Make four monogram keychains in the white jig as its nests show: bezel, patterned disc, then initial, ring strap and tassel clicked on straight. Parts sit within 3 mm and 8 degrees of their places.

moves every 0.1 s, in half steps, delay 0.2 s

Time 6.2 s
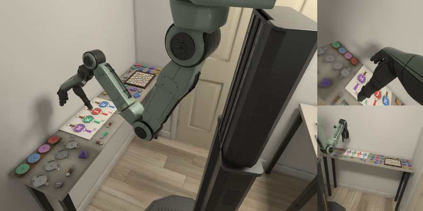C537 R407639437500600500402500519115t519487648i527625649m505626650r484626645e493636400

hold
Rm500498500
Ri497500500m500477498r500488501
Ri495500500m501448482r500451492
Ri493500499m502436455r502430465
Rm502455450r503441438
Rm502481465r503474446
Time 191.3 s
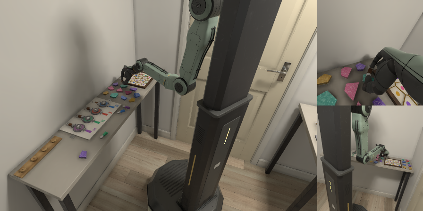C537 R440684567458591494466490593018t523530630i523581631m508554576r487552567e539636483

R487502392498450501500
R487502392498450501500
R487504392496450502500
R487504392496452502500
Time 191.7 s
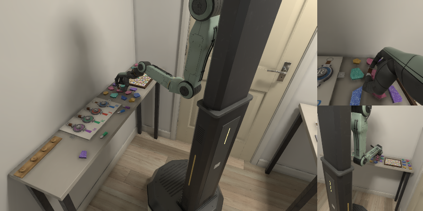C537 R438684540464591479432490572018t523530630i523581631m508554576r487552567e545637476

R489508400497456499500
R491514414497460499500t499510496
R493522444498474501500
R496530476498488501500
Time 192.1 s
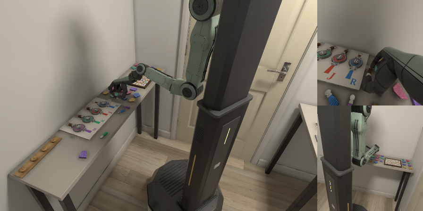C537 R436685517474591468411491545018t523530630i523581631m508554576r487552567e548637474

R499522494
R500508500
hold
hold
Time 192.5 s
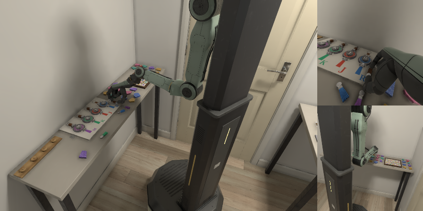C537 R435689511477591465408490537018t523530629i523581631m508554576r487552567e548637474

R500506500
R500510500
R500510500
R500506500t499508497i501492497
R500504500t500503499i501497499
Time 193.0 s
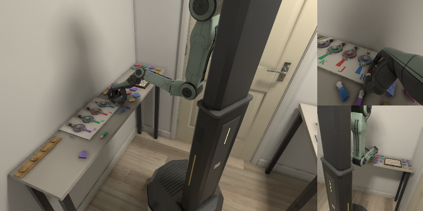C537 R435691511476591465408491537018t523530629i523581631m508554576r487552567e547637474

Rt500499500i500501500
hold
Rt500498501
Rt500498500i500503500m500500501r500499501
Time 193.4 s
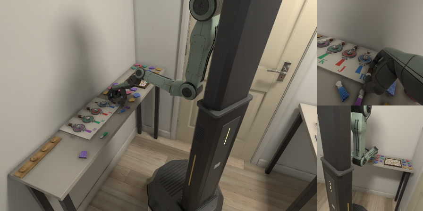C537 R435691511476591465408490537018t523530629i523581631m508554576r487552567e547637474

Rt499496500i499505500m500499506r500498505
Ri499505499m500499507r500498506
Rt499499499m500500507r500499506
Rt500500499m500500507r500499507
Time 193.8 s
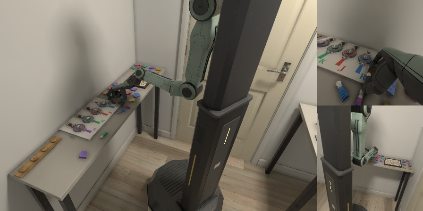C537 R435692511477591465408491537023t523527629i523584631m508554578r487551569e547637474

Rm500499506r500499506
hold
Rm500499502r500499502
Rm500500501
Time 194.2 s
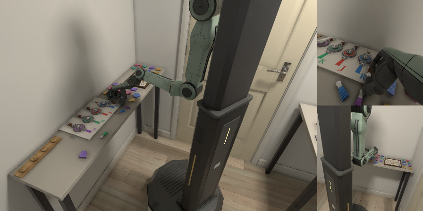C537 R435692511477591465408491537025t522526628i522587630m508553587r487549578e547637474

hold
R500498500
R500486500
R502476499500504500500t500502500i500498500
R503472497501518497500t500505500i500495500
R506476493503532497500
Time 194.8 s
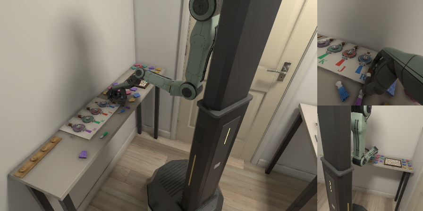C537 R435690511476591465408490537025t522526628i522587630m508552589r487548580e547637474

R506482493505538496500i501495500
R506490493505540496500t500502500i501495500
R504494494503540497500
R502496495503538497500t500502500i500497500
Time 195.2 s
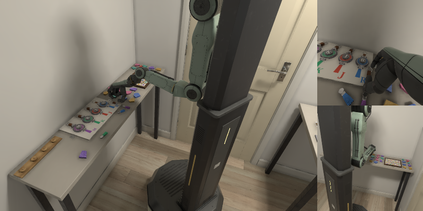C537 R436685511472592472417492555018t522530628i523582630m508552589r487548580e553637470

R504496494503538497500t500503500
R504498494503540497500t500503500
R504498494502540495500t500500499i500498499
R502498495502542495500t500499500i500500501
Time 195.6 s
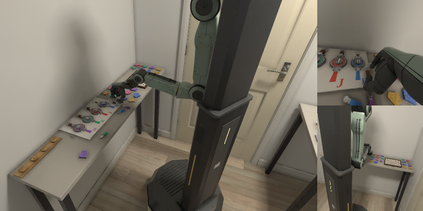C537 R437684510468593483436493577013t522533629i523578630m508552589r487548580e558636469

R502500495502548495500t500501500i500499500
R501502493501552493500t501505499i501496498m500500498r500501498
R503502492500554491500t500501501i500501500m499500500r500501500
R503502492499554492500t500500501i500502501m500500501r500500501
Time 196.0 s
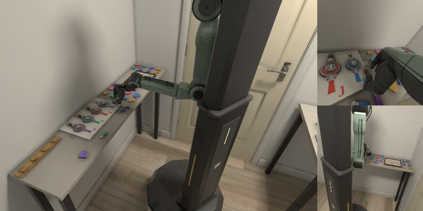C537 R438684509468594495464493593012t522534628i523577631m508552589r487548580e556637472

R503504492499552492500
R502504495499552492500
R502504495497548493500
R502502495495542493500
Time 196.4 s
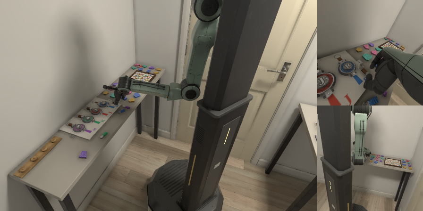C537 R439685508473596507504494600010t522536629i524578631m508552590r487548580e543637473

R501502497495530493500
R502502499498518495500
R502502499498510496500
hold
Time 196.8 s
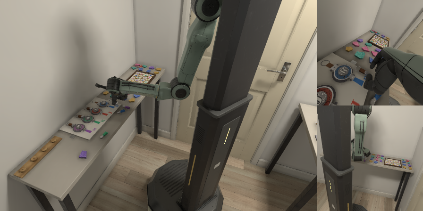C537 R439685507479597513534495594010t522535629i524578631m508552590r487548580e531635472

hold
hold
hold
R498504505
R493512510
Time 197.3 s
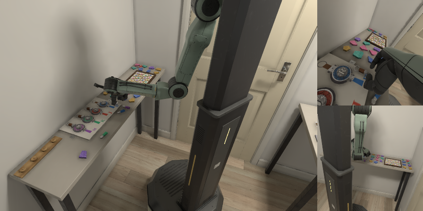C537 R440685507481597513538495592010t522535629i524578631m508552590r487548580e529635472

R492522512
R493530514
R496528511
R498518505
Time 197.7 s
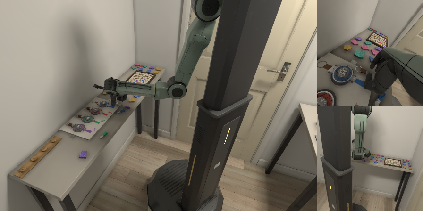C537 R438689509482597513538495592010t522535629i524578631m508552590r487548580e527634472

R500508500
hold
hold
Rt500502500i500498500
